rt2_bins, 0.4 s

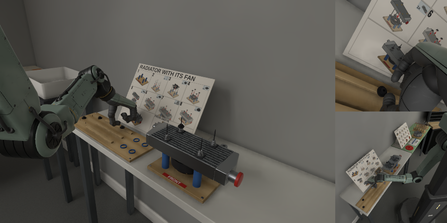R 151 580 28, 0 0 -100, 74 68 0, 14, tips 22 33 129, 23 79 131, 8 52 89, -13 48 80. Base. Camera 384 -228 445, -5 92 -39, 100 7 4

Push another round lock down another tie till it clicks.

0 125 131 112 128 128 128 225 128 128 128 128 128 128 128 128 128 128 128 128 128 128 128
